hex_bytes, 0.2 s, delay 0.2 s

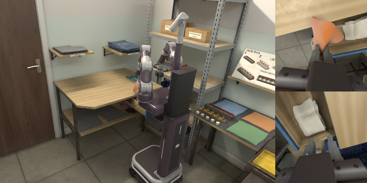R 283 838 2026, 0 100 -1, -48 1 88, 34. L 69 769 1866, -2 100 4, 97 1 23, 12. Base. Camera 1744, 3 43 90, 100 -6 0

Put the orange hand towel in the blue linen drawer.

800800800800800800A478048448217F380094AEBD800800800
